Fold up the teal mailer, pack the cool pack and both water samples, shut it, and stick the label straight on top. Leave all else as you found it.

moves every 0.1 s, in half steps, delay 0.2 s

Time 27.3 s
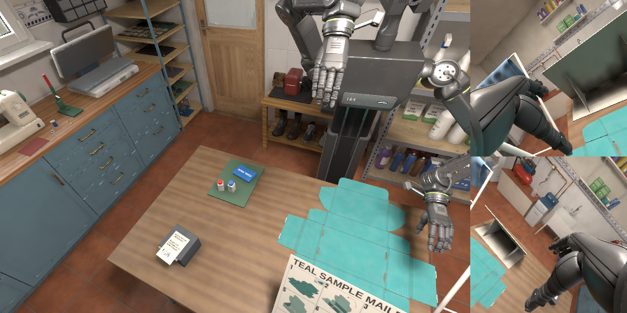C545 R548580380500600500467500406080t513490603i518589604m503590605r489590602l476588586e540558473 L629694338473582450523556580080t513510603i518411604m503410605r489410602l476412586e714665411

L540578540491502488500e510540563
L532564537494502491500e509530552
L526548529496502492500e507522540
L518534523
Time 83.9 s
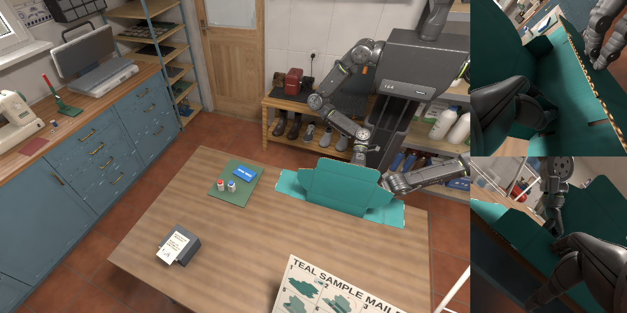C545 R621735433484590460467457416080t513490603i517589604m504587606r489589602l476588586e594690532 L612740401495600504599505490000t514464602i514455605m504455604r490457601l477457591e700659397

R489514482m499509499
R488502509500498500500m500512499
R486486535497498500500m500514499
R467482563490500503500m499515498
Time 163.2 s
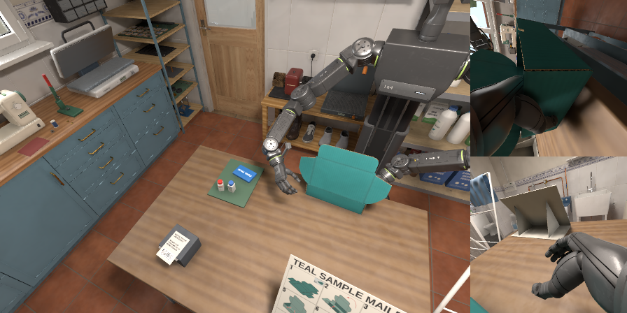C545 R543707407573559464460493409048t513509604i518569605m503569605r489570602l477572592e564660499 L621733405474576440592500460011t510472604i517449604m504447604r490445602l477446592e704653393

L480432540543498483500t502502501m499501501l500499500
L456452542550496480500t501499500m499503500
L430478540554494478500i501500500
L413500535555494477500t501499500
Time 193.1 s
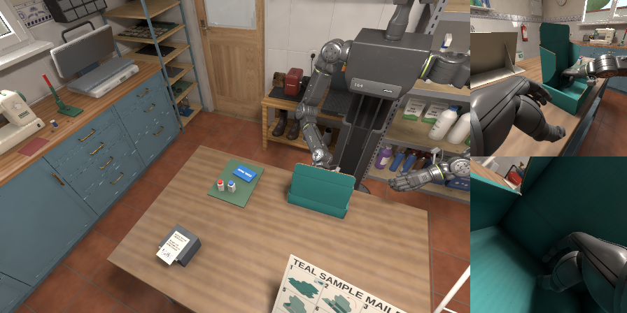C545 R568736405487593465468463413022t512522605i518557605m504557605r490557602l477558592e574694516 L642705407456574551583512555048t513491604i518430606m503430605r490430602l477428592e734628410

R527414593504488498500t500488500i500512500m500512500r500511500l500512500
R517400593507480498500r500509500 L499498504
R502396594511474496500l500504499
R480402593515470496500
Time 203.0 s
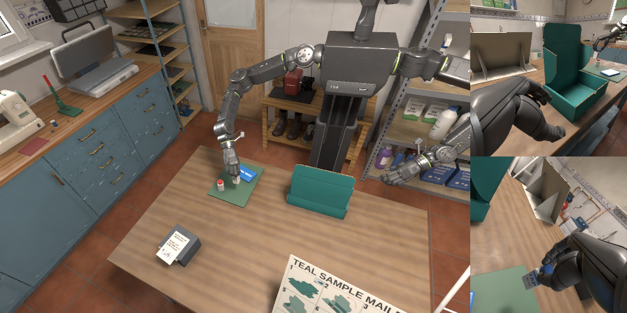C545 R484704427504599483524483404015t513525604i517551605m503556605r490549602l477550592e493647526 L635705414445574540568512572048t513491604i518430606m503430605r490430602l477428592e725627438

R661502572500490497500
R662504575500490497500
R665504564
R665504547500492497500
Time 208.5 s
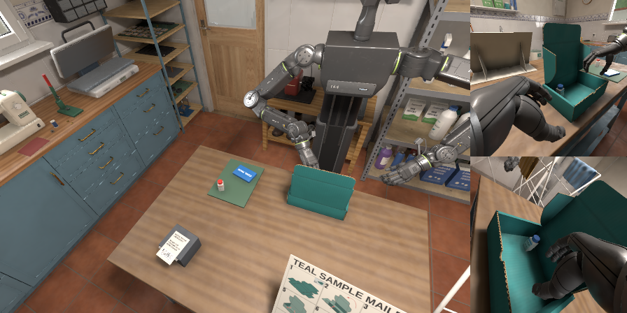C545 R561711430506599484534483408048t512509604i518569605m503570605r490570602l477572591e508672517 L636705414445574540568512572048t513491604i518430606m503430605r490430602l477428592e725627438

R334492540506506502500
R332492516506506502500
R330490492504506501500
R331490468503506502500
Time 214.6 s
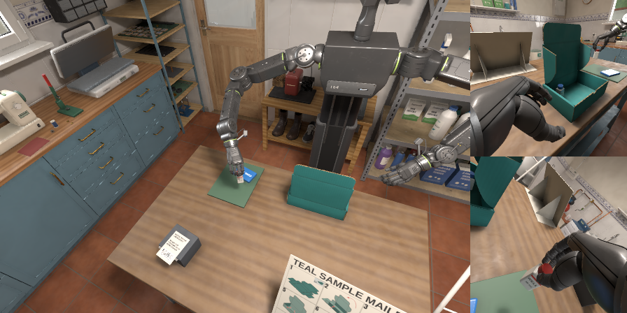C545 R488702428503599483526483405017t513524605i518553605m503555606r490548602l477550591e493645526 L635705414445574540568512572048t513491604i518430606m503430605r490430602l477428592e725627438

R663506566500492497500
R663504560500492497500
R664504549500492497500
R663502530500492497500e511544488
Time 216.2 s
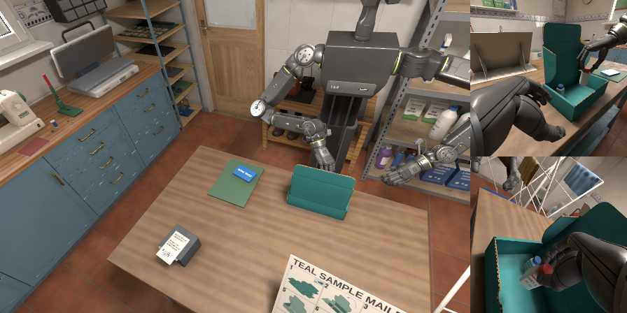C545 R580705420506599484535483408017t513524604i518553605m503555606r490548602l477550591e516678504 L636705414445574540568512572048t513491604i518430606m503430605r490430602l477428592e725627438

R522576474
R505582484
R497580490
R494568495
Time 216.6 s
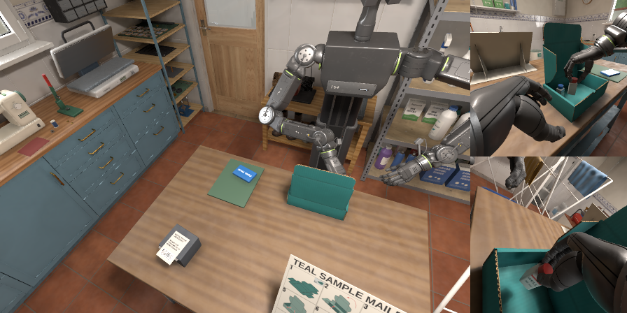C545 R588714413506599484535483408017t513524604i518553605m503555606r490548602l477550591e526683497 L636705414445574540568512572048t513491604i518430606m503430605r490430602l477428592e725627438

R494554498i500496499m501493497
R496538502
hold
R498510503
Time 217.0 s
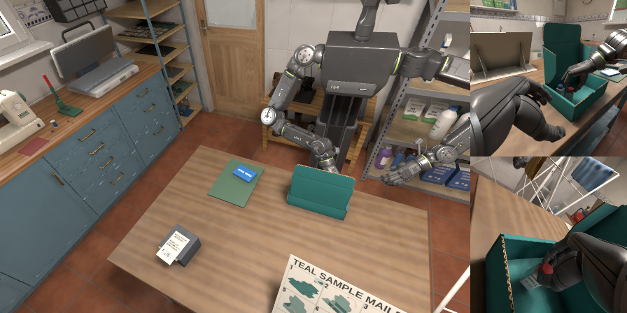C545 R588725412506598484535483408017t513524604i518553605m503555605r490548602l477550591e528685498 L636705414445574540568512572048t513491604i518430606m503430605r490430602l477428592e725627438

hold
hold
hold
Rt500505499i500498500m500497499
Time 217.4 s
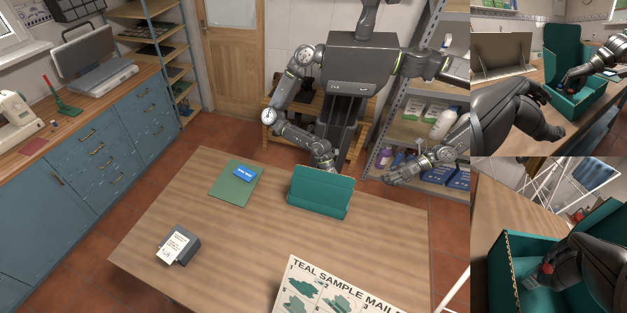C545 R588726412506598483535482408017t513525604i518553605m503555605r490548602l477550591e529685499 L636705414445574540568512572048t513491604i518430606m503430605r490430602l477428592e725627438

Rt500499500i500499500m500499500
R498502503i500501500m500501500r500501500l500501500
Rt500498500i500501500m500501500r500502500l500502500
Rt500498500i500503500m500502500r500503500l500503500
Rt500497500i500503500m500503500r500504500l500504500
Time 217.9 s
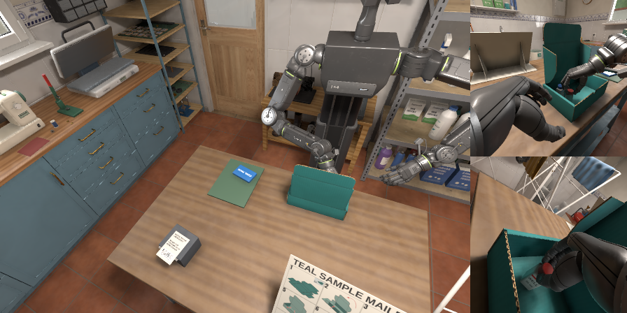C545 R588726412506598483535482408019t513523605i518554605m503556605r490548602l477550591e529685499 L636705414445574540568512572048t513491604i518430606m503430605r490430602l477428592e725627438

Rt500493500i500507500m500507500r500511500l499511500
Rr500509500l500510500
Rt500496500m500503500r500509500l500508500
Ri499502500r500505500l500504500
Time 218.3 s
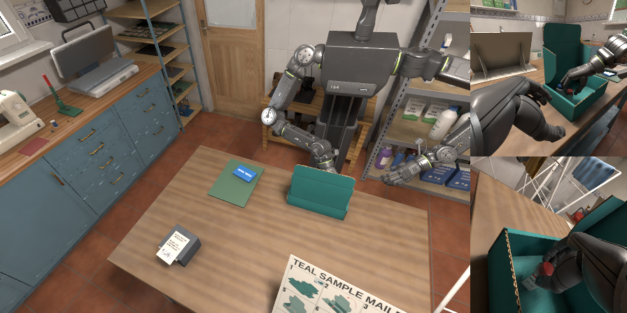C545 R588727412506598484535483408027t513520605i518558605m503560606r490554602l477556592e529685499 L636705414445574540568512572048t513491604i518430606m503430605r490430602l477428592e725627438

hold
hold
hold
hold
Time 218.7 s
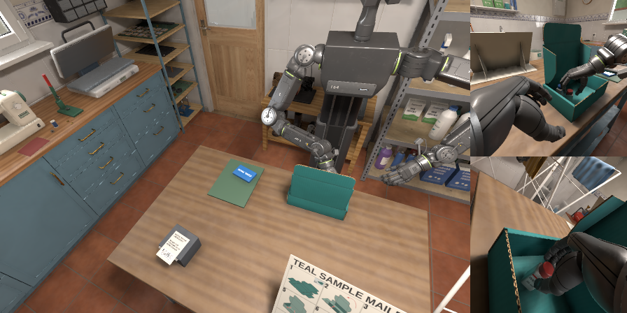C545 R588727412506598484535483408034t513516605i517562605m503563606r490563602l477565592e529685499 L636705414445574540568512572048t513491604i518430606m503430605r490430602l477428592e725627438

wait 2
R498480506
R496446512
R477424528t500495500i500506500m500505500r500505500l500505500
R444422551t500489500i500511500m500510500r500511500l500511500
R407438573t500485500i500515500m500515500r500514500l500514498
R375454589502502501500t500483500i500516500m500517500r500515499l500513496e389430591
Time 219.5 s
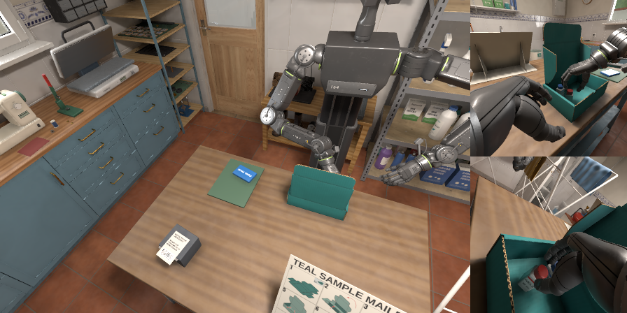C545 R587721413506598483535482408036t513515605i517564605m503564606r490564602l477566592e527684499 L636705414445573540568512572048t513491604i518430606m503430605r490430602l477428592e725627438

R355468593502506501500t500483499i500516499m500517500r500514500l501509496
R341478591503512500500r500509500
R333484585504518501500r500506500l500506497
R330488579504524501500r500504500l499504498
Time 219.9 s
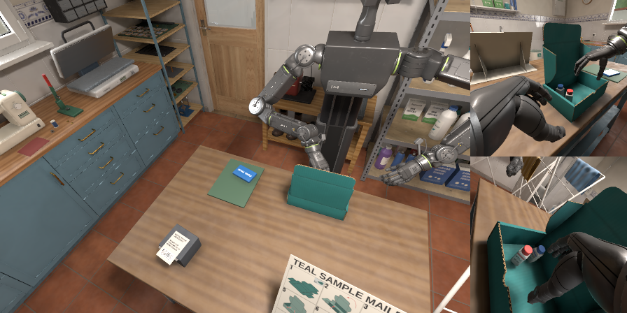C545 R571712425505598483534482407077t513495605i518584605m503584606r490583602l477581589e512676512 L636705414445573540568512572048t513491604i518430606m503430605r490430602l477428592e725627438

R326490571506530502500
R323490565507538500500
R321492555509546502500
R319492547509552502500
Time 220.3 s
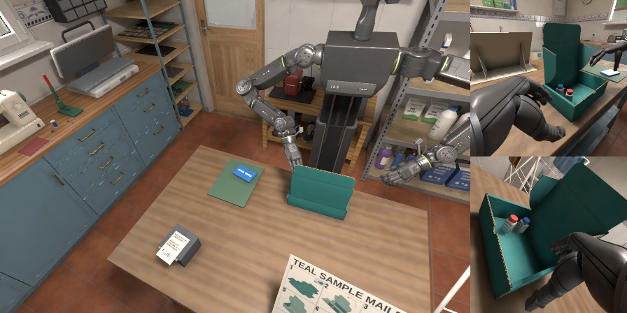C545 R545710437504599484523484404080t513490603i518589604m503590606r489590602l477587586e499658530 L635705414445574540568512572048t513491604i518430606m503430605r490430602l477428592e725627438

R328498538512558501500
R339506534512564501500
R359522531511570498500
R382540531511572498500
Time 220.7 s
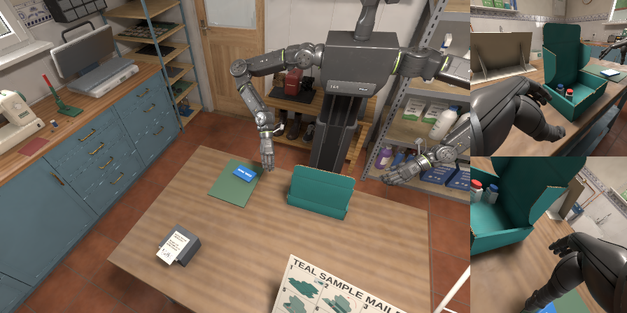C545 R517710446501599489497489401080t513490603i518589604m503590606r489590602l476588586e493640539 L635705414445574540568512572048t513491604i518430606m503430605r490430602l477428592e725627438

R403556529511574498500
R417566530512574497500e510552493
R436560525510564497500e512552491
R460540517506542499500
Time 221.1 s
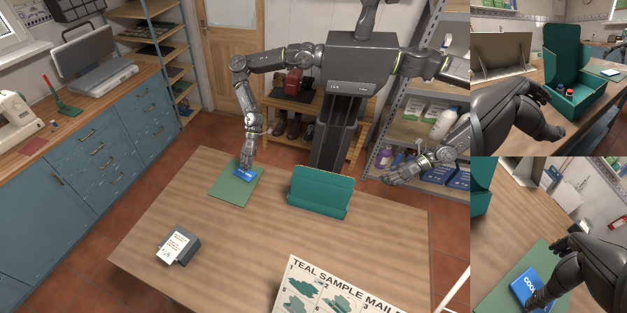C545 R497715450499600495461495408080t513489603i518589604m503590606r490590602l476588586e493637540 L635705414445574540568512572048t513491604i518430606m503430605r490430602l477428592e725627438

hold
R496508505502508501500
hold
hold
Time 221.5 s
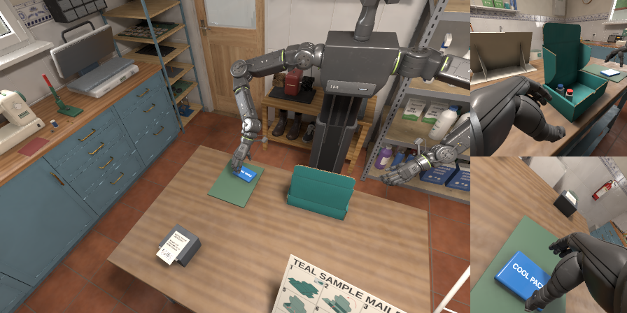C545 R489722454500600499438500422080t513489603i518589604m503590606r490590602l476588586e494643539 L635705414445574540568512572048t513491604i518430606m503430605r490430602l477428592e725627438

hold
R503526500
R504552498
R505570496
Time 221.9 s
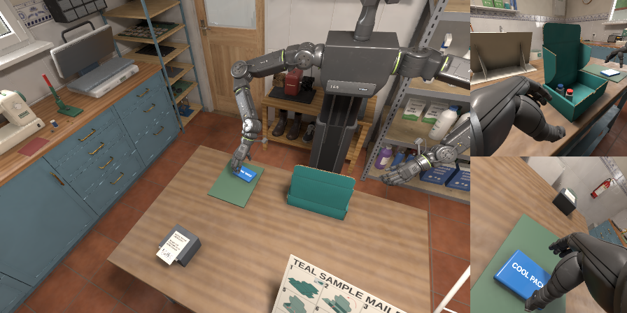C545 R489722454500600500437500423080t513489603i518589604m503590606r490590602l476588586e494644539 L635705414445574540568512572048t513491604i518430606m503430605r490430602l477428592e725627438

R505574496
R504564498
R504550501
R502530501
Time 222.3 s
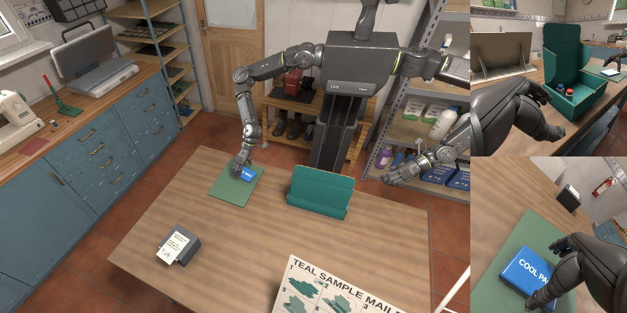C545 R489731453500600500437500423080t513489603i518589604m503590606r490590602l476588586e497651538 L635705414445574540568512572048t513491604i518430606m503430605r490430602l477428592e725627438

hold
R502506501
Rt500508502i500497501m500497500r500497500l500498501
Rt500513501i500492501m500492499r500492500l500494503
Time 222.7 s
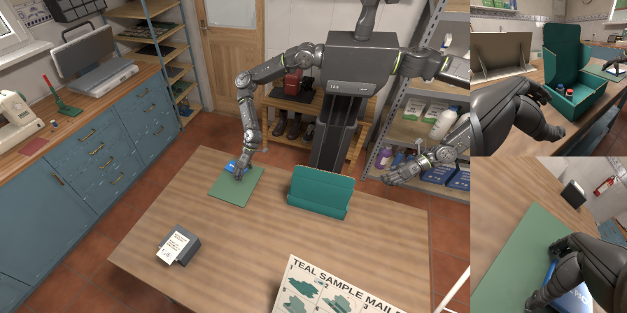C545 R490738453500600500437500423080t513489603i518589604m503590606r490590602l476588586e499656537 L635705414445574540568512572048t513491604i518430606m503430605r490430602l477428592e725627438

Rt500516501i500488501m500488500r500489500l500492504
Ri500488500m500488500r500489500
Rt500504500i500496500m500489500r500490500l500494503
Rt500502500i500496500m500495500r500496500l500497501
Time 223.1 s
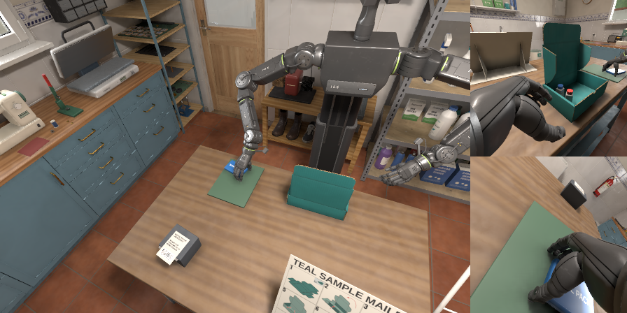C545 R490738453500600500437500423067t513502605i517580606m503583605r490582603l476582589e499657537 L635705414445574540568512572048t513491604i518430606m503430605r490430602l477428592e725627438

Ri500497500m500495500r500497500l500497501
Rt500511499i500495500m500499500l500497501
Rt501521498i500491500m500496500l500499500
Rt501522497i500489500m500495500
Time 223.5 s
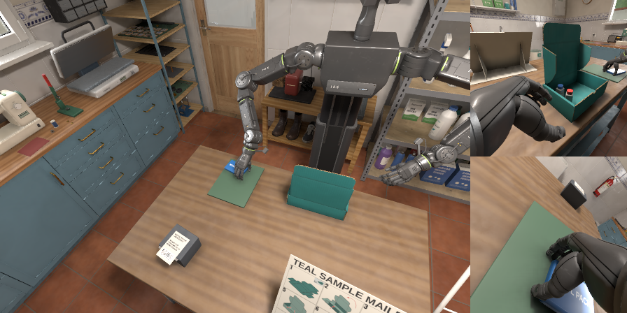C545 R490738453500600500437500423055t513506605i517573606m503575605r490574603l477575592e499657537 L635705414445574540568512572048t513491604i518430606m503430605r490430602l477428592e725627438

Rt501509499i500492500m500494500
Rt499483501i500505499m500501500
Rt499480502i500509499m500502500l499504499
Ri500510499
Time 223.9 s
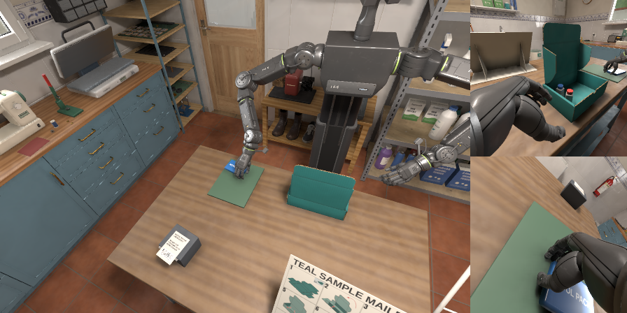C545 R490738453500600500437500423028t514527602i517565606m503570605r490573603l478571593e499657537 L635705414445574540568512572048t513491604i518430606m503430605r490430602l477428592e725627438

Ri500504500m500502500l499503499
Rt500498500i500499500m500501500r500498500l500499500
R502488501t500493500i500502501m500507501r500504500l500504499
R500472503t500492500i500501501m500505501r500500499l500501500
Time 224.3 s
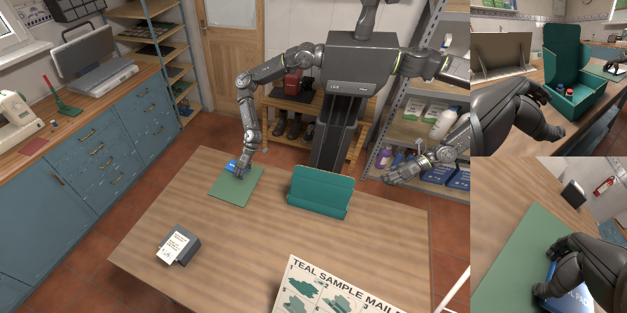C545 R490738453500600500437500423052t513508604i517574605m503571605r490573603l477575592e499657537 L635705414445574540568512572048t513491604i518430606m503430605r490430602l477428592e725627438

R498458503i500504500m500507500r500506500l500504499
R494452508t500492500i500508500m500508500r500509500l500507497
R485456516500498500500t500489499i500513499m500512500r500512500l500508497
R475462526500496500500m500510500r500511500l500507497
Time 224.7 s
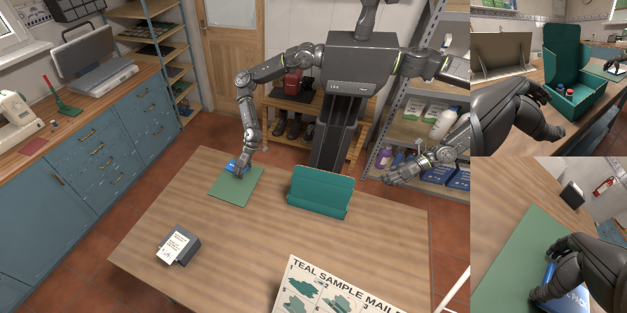C545 R490735453500600500437500423063t513501604i517576606m503577606r490575602l477577591e498655537 L635705414445574540568512572048t513491604i518430606m503430605r490430602l477428592e725627438

R466468535500494500500i500505499l499506497
R460472540500494500500
R459474541500492500500
R459474541
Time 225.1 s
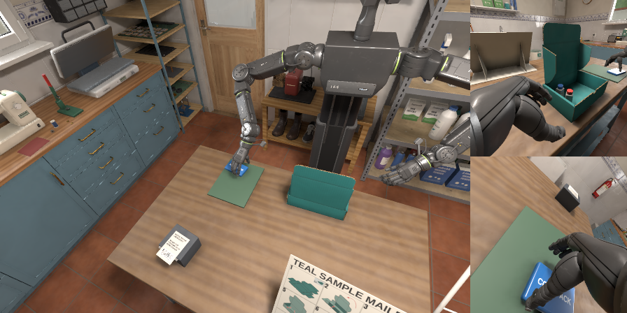C545 R486729456500600500438500422080t512490603i517589604m503589606r490589602l477585587e495647540 L635705414445574540568512572048t513491604i518430606m503430605r490430602l477428592e725627438

R469478534501494498500
R480486523
hold
hold
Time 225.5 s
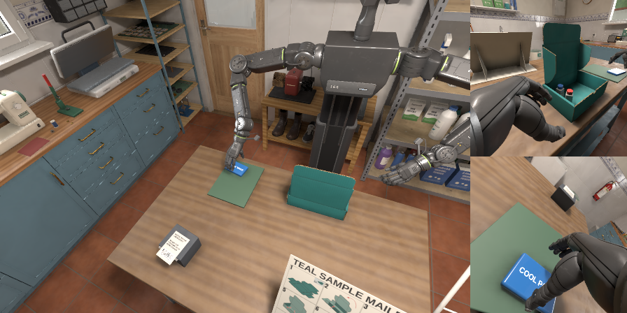C545 R480725462500600500441500419080t512490603i518589604m503590606r490590603l476588586e493636542 L635705414445574540568512572048t513491604i518430606m503430605r490430602l477428592e725627438

hold
hold
R500522503
R500546500
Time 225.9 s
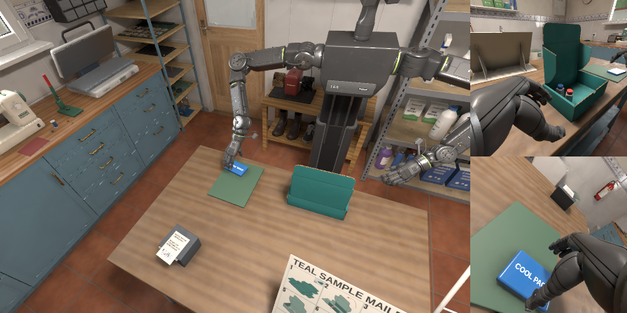C545 R479724463500600500441500419080t512490603i518589604m503590606r490590603l476588586e493634542 L635705414445574540568512572048t513491604i518430606m503430605r490430602l477428592e725627438

R500562500499502502500
R500564500
R500554500
R502542501
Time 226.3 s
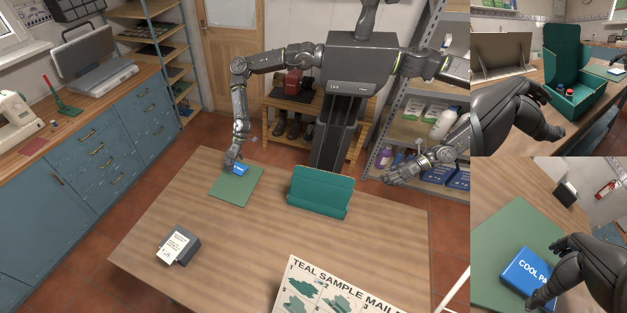C545 R479731463500600500441500419080t512490603i518589604m503590606r490590603l476588586e494639542 L635705414445574540568512572048t513491604i518430606m503430605r490430602l477428592e725627438

R502526501
R503514502500500500500
hold
Rt500502501i500498501m500497500r500498500l500498501
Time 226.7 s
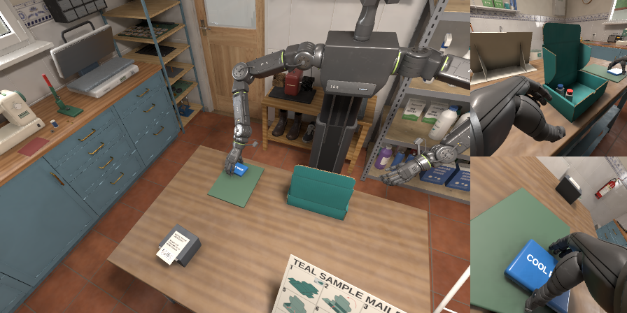C545 R479737463500600500441500419080t512490603i518589604m503590606r490590603l476588586e496647541 L635705414445574540568512572048t513491604i518430606m503430605r490430602l477428592e725627438

Rt500508501i500492501m500492500r500492500l501494503
Rt500511501i500488501m500488500r500489500l501492504
Ri500488500m500489500r500489499
Rt500497500i500494500m500489500r500490500l500493503
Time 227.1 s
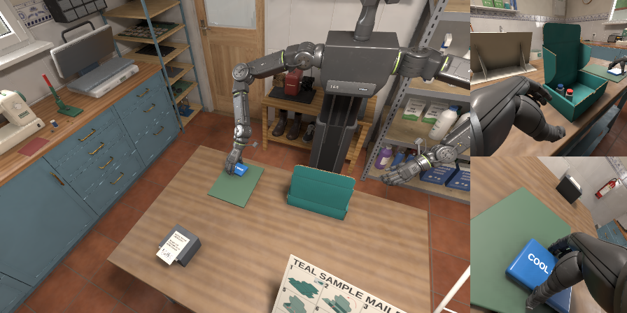C545 R479738463500600500441500419078t512493604i517583606m503585605r490584603l477584588e496648541 L635705414445574540568512572048t513491604i518430606m503430605r490430602l477428592e725627438

Rt500508503i500496501m500501500r500499500l500498501
Rt500523504i500492501m500501500r500499500
Rt500534502i500488501m500499500r500499500
Rt500528501i500486501m500495500r500496500
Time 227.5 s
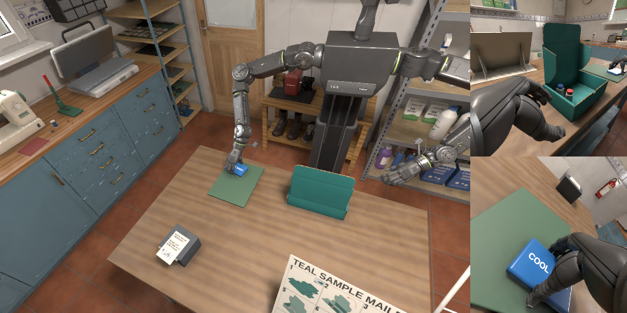C545 R479738463500600500441500419069t513496605i517578606m503578605r489578602l477578591e496647541 L635705414445574540568512572048t513491604i518430606m503430605r490430602l477428592e725627438

Rt500527500i500481500m500491500r500494500l500498501
Rt500525499m501490499
hold
R500494503t500526499
R500462503
R500426503
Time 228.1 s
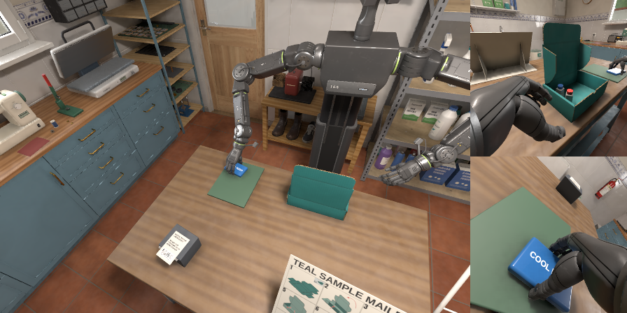C545 R479738463500600500441500419065t513501606i518578606m503579605r489579602l477576591e496648541 L635705414445574540568512572048t513491604i518430606m503430605r490430602l477428592e725627438

R500396500
R502388501m500493500r501494501
R503416502
R503448502
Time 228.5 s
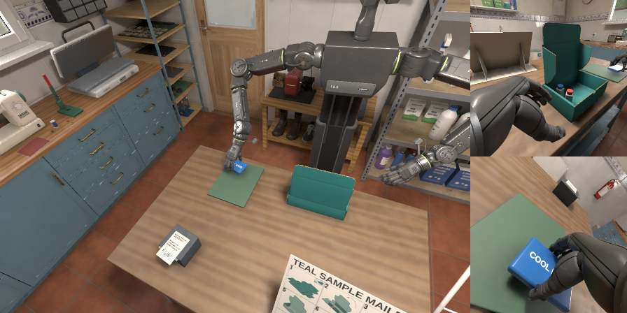C545 R478730463500600500441500420065t513501606i518578606m504578605r489578602l477576591e494640542 L635705414445574540568512572048t513491604i518430606m503430605r490430602l477428592e725627438

Rr500495500
hold
R502496501
hold
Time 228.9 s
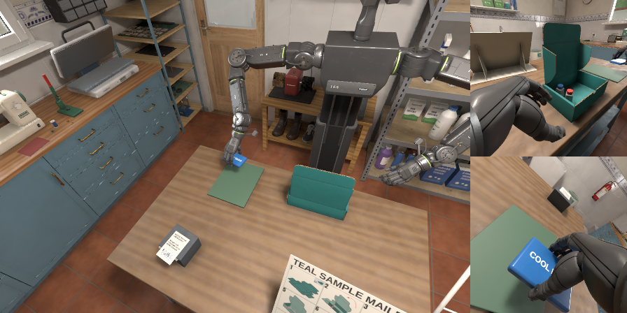C545 R479719463500600500441500419065t513501606i518578606m503579605r490578602l477576591e492629542 L635705414445574540568512572048t513491604i518430606m503430605r490430602l477428592e725627438

R508496499500498500500
R545480484500484500500
R588464466500468500500
R623456453500458500500
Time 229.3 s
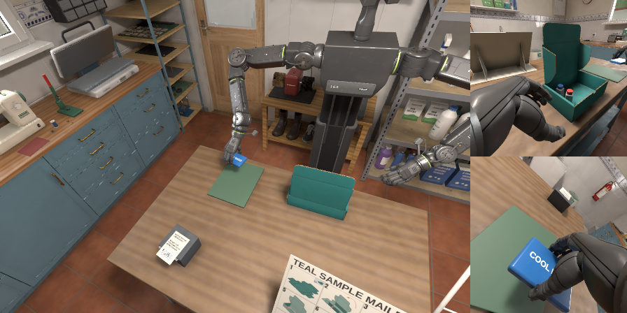C545 R479719463500600500441500419065t513501606i518578606m503579605r490578602l477576591e492629542 L635705414445574540568512572048t513491604i518430606m503430605r490430602l477428592e725627438

R643460447500454500500
R651472446500458500500t499526500
R655484447500460500500
R658496446498464499500e524616468
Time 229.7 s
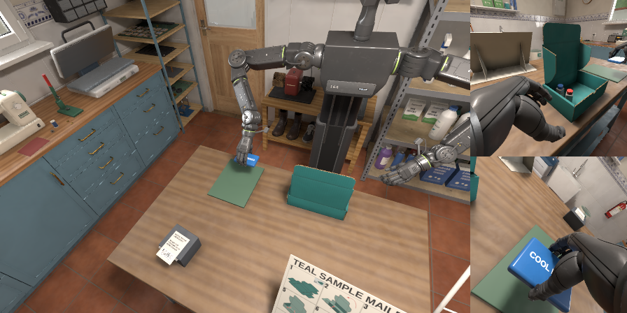C545 R497713455500600500459500409065t513501606i518578606m503579605r490578602l477576591e492631541 L635705414445574540568512572048t513491604i518430606m503430605r490430602l477428592e725627438

R660500448498468499500e532622454
R661504449498472499500
R661502449500476500500
R663500447498478499500
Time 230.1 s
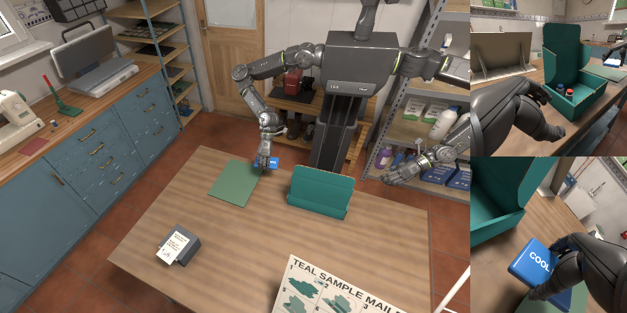C545 R521713447500600500477500403065t512500606i518578606m503578605r490578602l477576591e495647537 L635705414445574540568512572048t513491604i518430606m503430605r490430602l477428592e725627438

R660498448498482499500
R650500440498484499500
R633504433498488499500
R604514416
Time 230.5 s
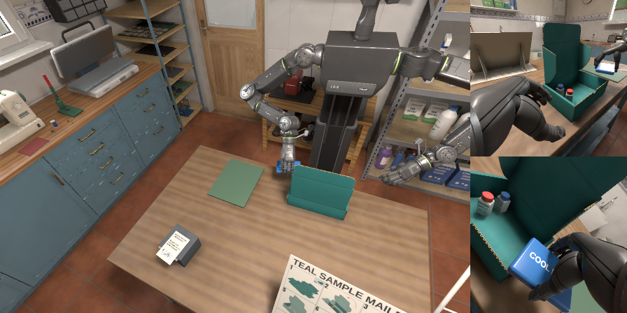C545 R545714438500600500488500401065t512500606i518578606m503578605r490578602l477576591e504667526 L635705414445574540568512572048t513491604i518430606m503430605r490430602l477428592e725627438

R574526405500494500500
R543544413
R522564431e543520447
R507578455498500499500e532516471
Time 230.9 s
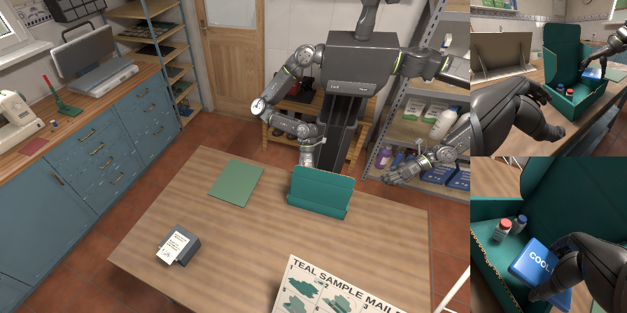C545 R561716424500600500493500400065t512500606i518578606m503578605r490578602l477576591e517680511 L636705414445574540568512572048t513491604i518430606m503430605r490430602l477428592e725627438

R498586473
R492582487t501525500i499483500
R492572494
R493560500
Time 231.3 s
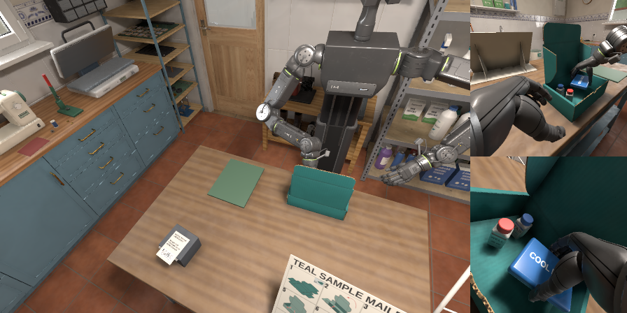C545 R563728416500600500493500400065t512500606i518578606m503578605r490578602l477576591e523683504 L636705414445574540568512572048t513491604i518430606m503430605r490430602l477428592e725627438

R494546501
R496530502
hold
hold
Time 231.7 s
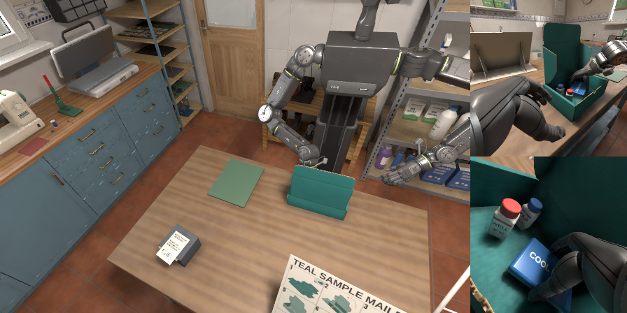C545 R563737416500600500493500400065t512500606i517578606m503578605r490578602l477576591e526685504 L636705414445574540568512572048t513491604i518430606m503430605r490430602l477428592e725627438

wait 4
R498498503
hold
hold
R498498503
hold
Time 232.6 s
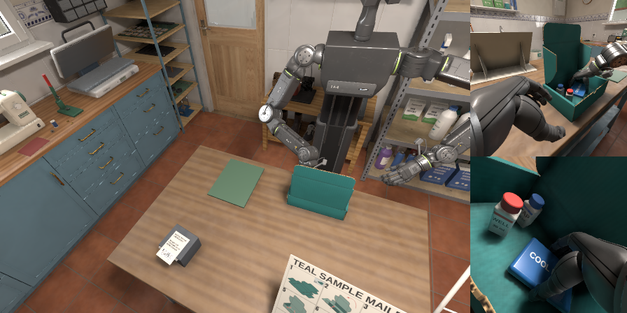C545 R562739416500600500493500400065t512500606i517578606m503578605r490578602l477576591e526685504 L636705414445574540568512572048t513491604i518430606m503430605r490430602l477428592e725627438

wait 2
Rt500512501i500491500m500496500r500497500
Rt499500500i500499500m500499500r500500501
Rt500499500i500501500m500501500r500501500l500501500
Rt500499500i500502500m500502500r500502500l500502499
Rt500499500i500502500m500503500r500503500l500503499
